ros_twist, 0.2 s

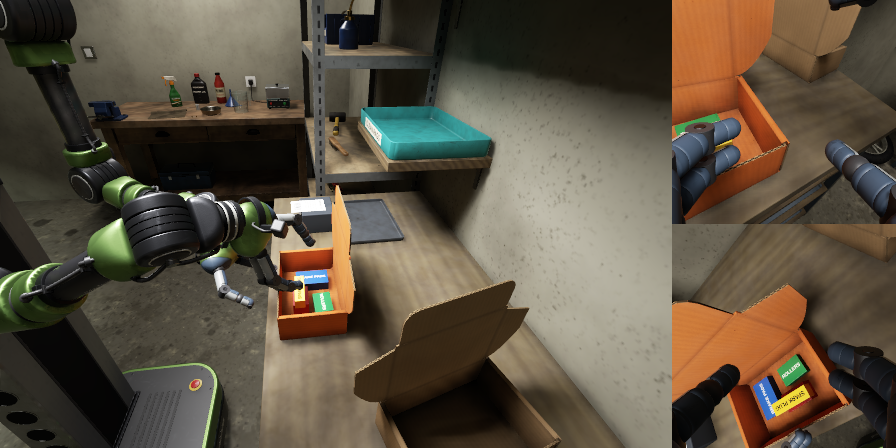R 591 -171 241, 62 14 -77, -40 -78 -47, 67, tips 0 -43 145, 12 41 147, -12 42 147. L 504 -116 127, 73 -54 -43, -56 -82 8, 65, tips 0 41 146, 12 -41 147, -12 -41 147. Base. Camera 594 -600 599, 12 83 -55, 99 -13 1

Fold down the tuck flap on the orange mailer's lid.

right_twist: {linear: {x: 0.114, y: 0.115, z: 0.094}, angular: {x: 1.00, y: 0.12, z: -0.44}}
right_gripper: {position: 0.068}
right_thumb: {thumb_x: 0.000, thumb_y: 0.000, thumb_z: 0.000}
right_index: {index_x: 0.000, index_y: 0.000, index_z: 0.000}
right_middle: {middle_x: 0.000, middle_y: 0.000, middle_z: 0.000}
left_twist: {linear: {x: 0.048, y: 0.001, z: -0.013}, angular: {x: 0.00, y: 0.00, z: 0.00}}
left_gripper: {position: 0.068}
left_thumb: {thumb_x: 0.000, thumb_y: 0.000, thumb_z: 0.000}
left_index: {index_x: 0.000, index_y: 0.000, index_z: 0.000}
left_middle: {middle_x: 0.000, middle_y: -0.005, middle_z: 0.001}
cmd_vel: {linear: {x: 0.000, y: 0.000}, angular: {z: 0.00}}
